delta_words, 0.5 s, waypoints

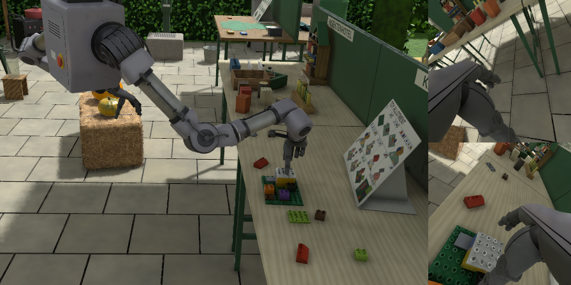R 292 735 1494, -2 100 -1, 16 1 99, 96, tips 15 -12 123, 26 105 124, 5 106 125, -11 40 66, -27 38 59. L -375 793 2081, 0 100 0, -84 0 -54, 96, tips 15 12 123, 26 -105 124, 5 -106 125, -16 -106 122, -40 -102 103. Base. Camera 819, 2 40 91, 100 -4 0

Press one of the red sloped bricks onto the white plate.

R left 24 down 1 away 49 cw 9 tipright 1 close 20t500515501i499486501m500487500r500501500l500500500 L right 0 B500500500
